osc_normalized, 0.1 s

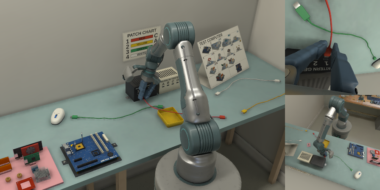R 605 54 877, -6 27 -96, -20 94 28, 16. Base. Camera -842 513 1909, 79 -25 -56, -29 -96 2

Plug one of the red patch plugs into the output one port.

[0.014, 0.008, -0.001, 0.000, 0.000, 0.000, 1.00, 0.000, 0.000, 0.000]
